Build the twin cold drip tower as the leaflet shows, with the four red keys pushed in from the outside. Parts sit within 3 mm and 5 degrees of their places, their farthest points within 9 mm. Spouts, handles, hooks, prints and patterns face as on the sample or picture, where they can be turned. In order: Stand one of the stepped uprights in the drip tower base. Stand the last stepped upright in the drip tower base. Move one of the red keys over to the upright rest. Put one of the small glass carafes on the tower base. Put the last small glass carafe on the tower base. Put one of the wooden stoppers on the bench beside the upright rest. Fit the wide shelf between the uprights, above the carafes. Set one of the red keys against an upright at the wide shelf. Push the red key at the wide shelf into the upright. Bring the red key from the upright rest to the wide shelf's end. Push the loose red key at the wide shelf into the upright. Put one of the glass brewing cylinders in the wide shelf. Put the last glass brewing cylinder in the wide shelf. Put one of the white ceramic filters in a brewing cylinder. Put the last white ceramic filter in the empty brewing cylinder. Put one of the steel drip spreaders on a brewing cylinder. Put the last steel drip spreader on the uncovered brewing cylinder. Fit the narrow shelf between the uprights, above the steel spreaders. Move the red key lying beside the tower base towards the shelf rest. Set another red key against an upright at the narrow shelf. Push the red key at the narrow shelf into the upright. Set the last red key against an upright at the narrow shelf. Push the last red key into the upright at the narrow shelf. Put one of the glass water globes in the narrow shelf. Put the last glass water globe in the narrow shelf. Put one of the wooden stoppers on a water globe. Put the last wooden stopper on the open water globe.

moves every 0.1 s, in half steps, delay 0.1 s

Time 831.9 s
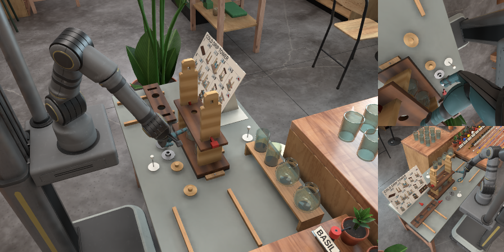C543 R486708457571540559435568533080t512491604i518585606m503588605e425606427

R543482490605618563500e502548410
R544476481594596551500e493542422
R538476475576574538500e489534439
R529482478555552525500e490526457
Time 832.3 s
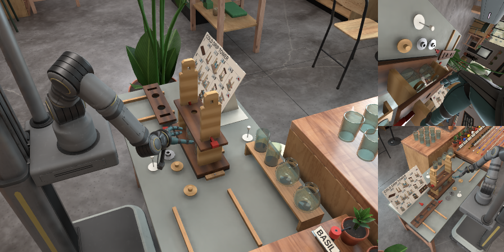C543 R494705453586540531462511592080t512491604i518585606m503588605e424613413

R517490485532530514500e492516475
hold
hold
hold
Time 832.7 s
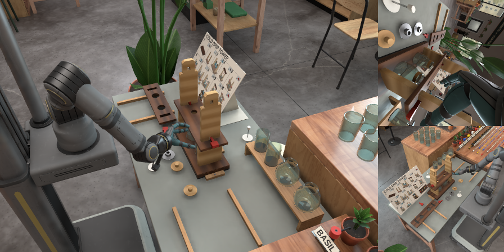C543 R496704451587542525475495597080t512491604i518585606m503588605e423615410

R508502502500498500500
R517506506
R532514511
R543520514
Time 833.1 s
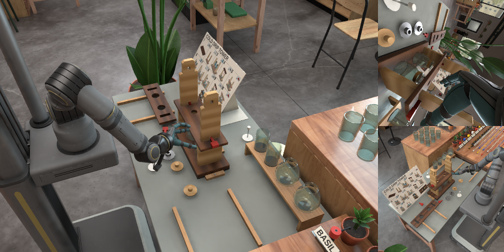C543 R498705452587542526474495596080t512491604i518585606m503588605e425617409

R549524515
R548522513
R545520513
R540518513
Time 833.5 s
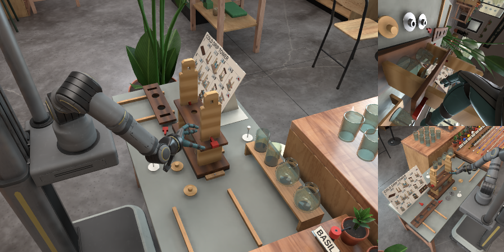C543 R506708454587542526474495596080t512491604i518585606m503588605e431622408

R539518511
R538518512
R534516510
R526512508t500506501i500500499m500497500
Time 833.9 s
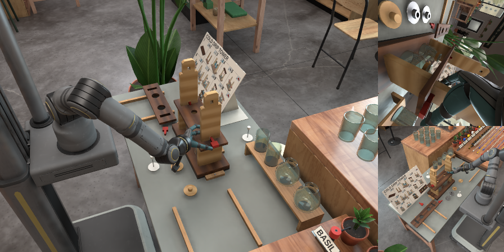C543 R513712456587542526473495596080t512491604i518585606m503588605e436627408

R515508502500494500500t500508501i500498500m500495500
R507502500500486500500
R503500498500480500500t500505500i500501499m500495500
R502500496500478500500t500499500i500507498m500495500
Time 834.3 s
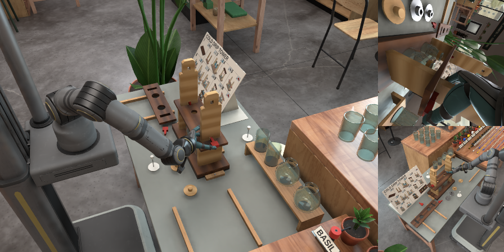C543 R515712457585542531468495594071t513498604i518580607m503583605e438629409

R502502496500480500500t500504501i500504499m500499500
R502502496498482501500t501519501i500493501m500496500
R502500499499486503500t502536498i499479503m500491500
R500500500501488502500t502540495i499476502m500488500
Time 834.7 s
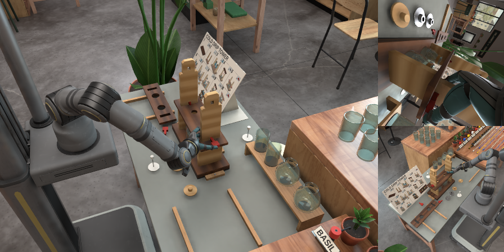C543 R515713457582542539458495591066t513501605i518581607m503579605e440630410

R502500499500492500500t502539493i499478500
R503500501500494500500t503537491i499478499m500494499
R503500501500494500500t504538486i500477497m501486497
R501500502t504537482i500471489m501481495
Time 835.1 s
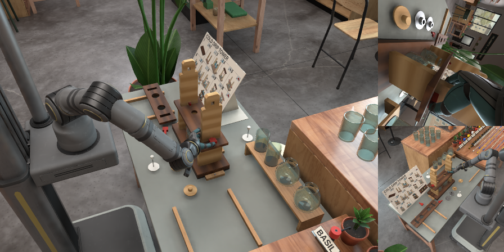C543 R515713457580542542455496589033t513521605i517568608m503568605e441630410

R499500503503494501500t503533483i500470488
R500500504i500472489
R500500504503496501500i500473491
R499500505503496501500
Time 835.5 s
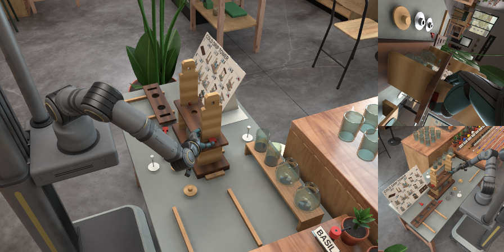C543 R515713457579542544453495588032t513520604i518565605m504565605e442631411

Rt504535484i499475492m500486496
R499500505501494502500
R498500504
R499500505501494502500
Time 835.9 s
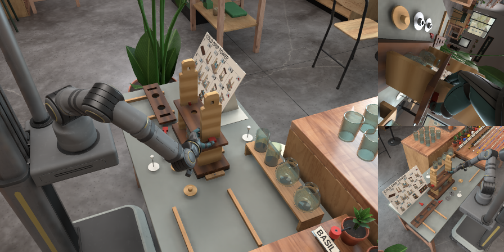C543 R514713458578542546452494587032t513520604i519565605m504565605e442631411

R499500505
R499500505503494501500
hold
hold
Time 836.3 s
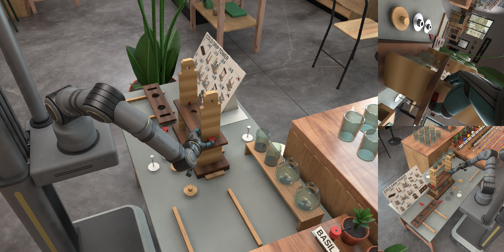C543 R514713458577542548450493586032t513520604i519564605m504565605e443632411

R499504503
R499510503
R499512503
R499514503
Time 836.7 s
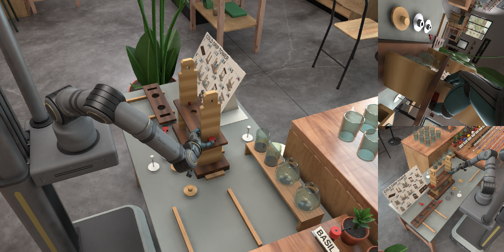C543 R514713458577542549449492586032t512520604i518564605m504565605e443632411

R499514503
R499512503
R499506503
R499500503t506536483i500477493
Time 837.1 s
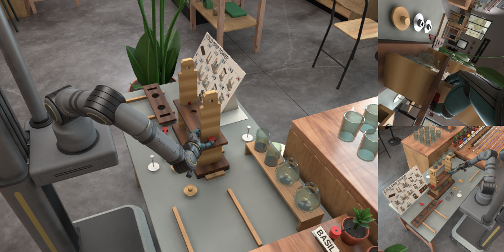C543 R514714458577541549450492586032t511520603i517564605m503565605e443633411

hold
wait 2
R501502502
R502502499
R503502498
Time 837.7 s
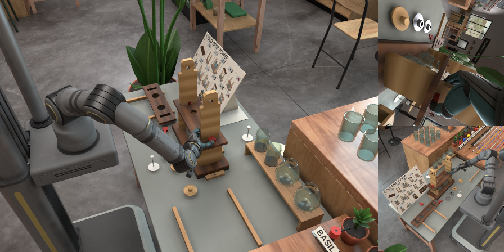C543 R514713458577542549450492586032t511521603i518565605m503565605e443633411

hold
hold
hold
hold
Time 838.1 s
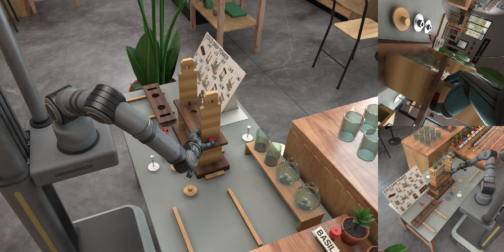C543 R514713458577542549449492586032t512521603i518565605m503566605e443633411

R501500502500500500500
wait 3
R500500500500500500500
hold
hold
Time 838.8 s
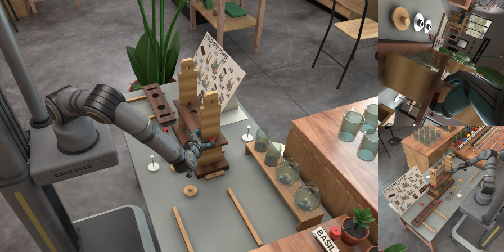C543 R514713458577542548450492586032t512521603i518565605m504566605e443633411

hold
Rt503526490i499483496m500490497
Rt501508498i500495499m500497499
Rt500499500i500501500m500501500
Rt500499500i500501500m500501500
Rt500499500i500502500m500501500
Rt500498500i500502500m500502500
Rt500492500i500506500m500506500
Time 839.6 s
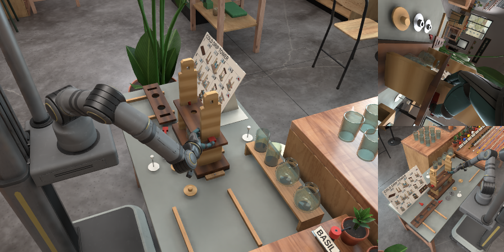C543 R514713458577542548450492586037t512518603i518567605m503568605e443633411

Rt501487500i500507500m500507500
Rt501491501i500504500m500504500
Rt501496501i500499500m501500500
Ri500497500m500497500
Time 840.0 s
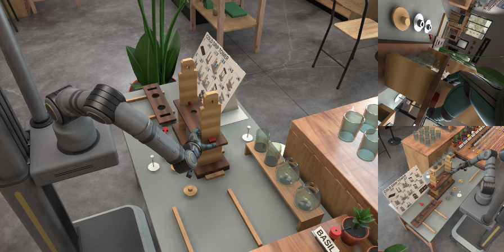C543 R514713458577542548450492586053t512508604i518574605m503574605e443633411

R493496500500498500500
R481492495
R462482490
R448474480
R447470462500498500500
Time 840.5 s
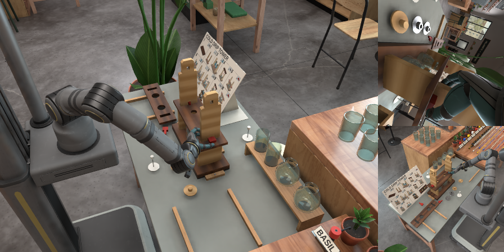C543 R510712457577542549449492586051t513508605i518571605m503571605e440629410

R461474439
R495484417
R526496403
R545504408
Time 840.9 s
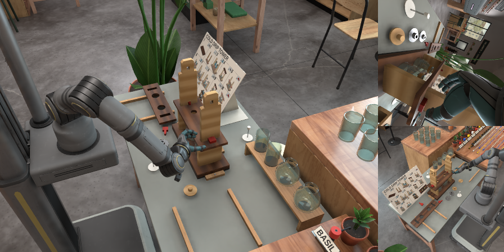C543 R504708448576542549449492586051t513508605i518571605m503571605e436626409

R546508421
R536506443
R522504463
R512502481
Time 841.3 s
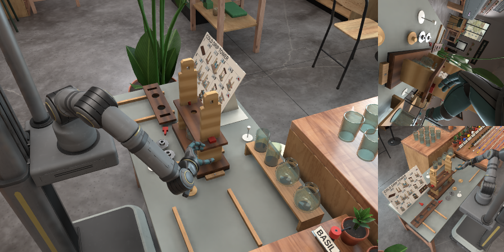C543 R511708434576542550448492585051t513508605i518571605m503571605e439633406

hold
hold
hold
B501499500
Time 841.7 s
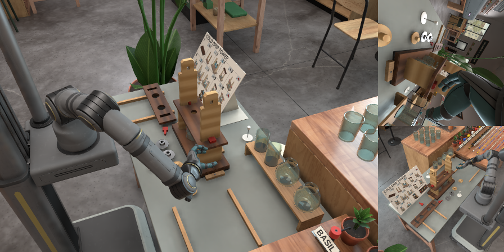C543 R513709432576542550448492585051t513508605i518571605m503571605e439634406

B506492500
B516481500
B526468500
B534459500
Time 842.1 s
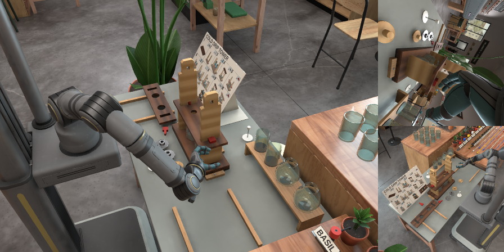C543 R517708429576541550449493585051t513508605i518571605m503571605e443634404

B538454500
B538455500
B533460500
B525469501
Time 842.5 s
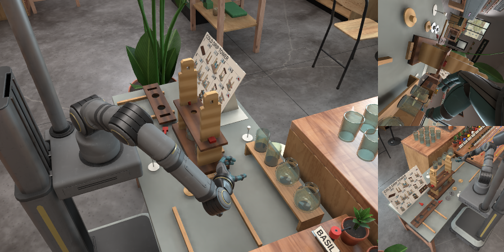C543 R538709417576542550449492585051t513508605i518571605m503571605e462634392

B515481501
hold
hold
hold
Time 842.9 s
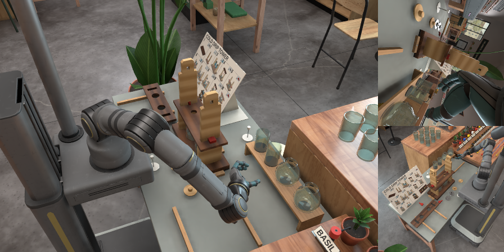C543 R546709413576542550448492585051t513508605i518571605m503571605e472634387

hold
hold
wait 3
R503500501498498497500
R507500503491494489500
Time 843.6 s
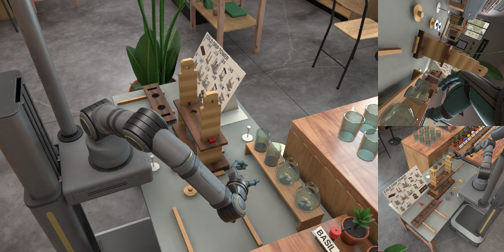C543 R545709413576542550448492585051t513508605i518571605m503571605e472634387

R511500507485490479500
R516500511478484467500e509492515
R523498514472478456500e515492521
R526498517464472447500e518490526
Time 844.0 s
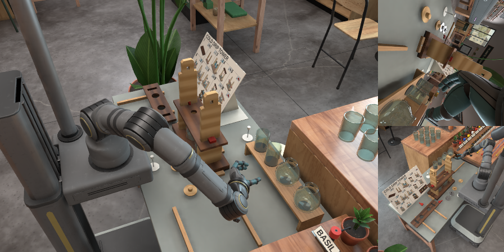C543 R547709414578537551444504583051t513508605i518571605m503571605e472634388

R531496521459464439500e517488529
R533492524453458430500e518486534
R537488531448450421500e520484537
R538484536446442413500e518482543
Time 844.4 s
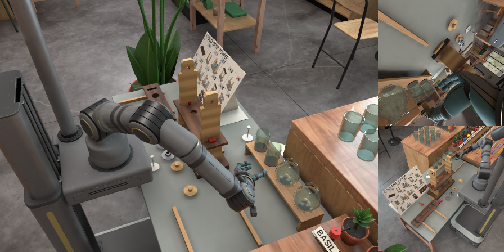C543 R552707418576521561438548562051t513508605i518571605m503571605e476631394

R537482543442432407500e519482544
R536480548442424402500e517482548
R535474551439416399500e516482551
R534472557438408397500e516482554
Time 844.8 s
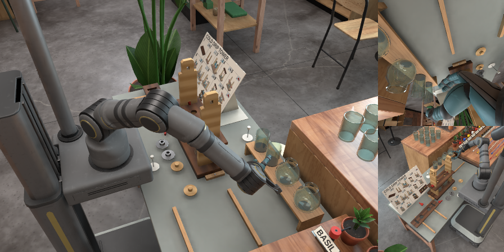C543 R558704426554509584462591515051t513508605i518571605m503571605e480629402

R530470559438402397500e512480556
R527472561437398398500e510480555
R525472557438394400500e507480554
R524470556437392402500e504480554
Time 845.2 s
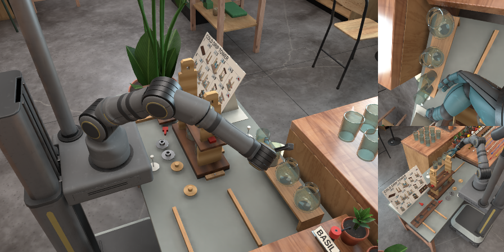C543 R561700435514520597516596478051t513508605i518571605m503571605e481626409

R525468553437392407500e501480553
R524468551439394413500e499482552
R523468547440398419500e496484549
R525468541440402424500e494484545
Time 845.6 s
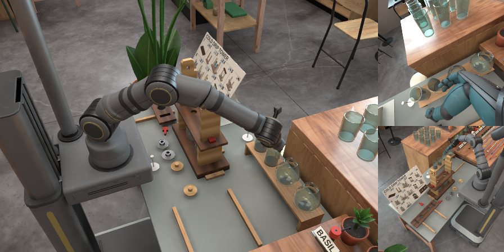C543 R564696443477558578578559479051t513508605i518571605m503571605e482623418

R525466538442408430500e494484541
R525464534446414437500e492486537
R526466531451422445500e493490535
R524466528457432451500e494490529
